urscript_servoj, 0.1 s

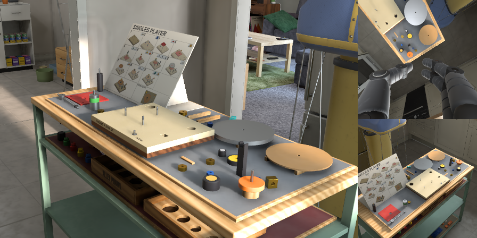R joints 136 -5 -122 86 -56 49 40, 728 215 496, -1 0 -100, -79 61 1, 22, tips 0 -22 177, 15 22 178, -15 22 178. Torso joints 820. Base. Camera 1512 808 500, -60 -73 -33, -78 62 3
servoj([2.3760, -0.0912, -2.1241, 1.4986, -0.9850, 0.8485, 0.7036])
rq_move(219)
set_thumb([0.000, -0.022, 0.177])
set_index([0.015, 0.022, 0.178])
set_middle([-0.015, 0.022, 0.178])
set_torso([0.820])
set_base([0.000, 0.000, 0.0000])

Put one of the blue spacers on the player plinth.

servoj([2.3741, -0.0948, -2.1667, 1.4987, -0.9381, 0.8378, 0.5535])
set_thumb([0.000, -0.023, 0.177])
set_index([0.015, 0.021, 0.178])
set_middle([-0.015, 0.021, 0.178])
set_base([0.000, 0.000, -0.0001])
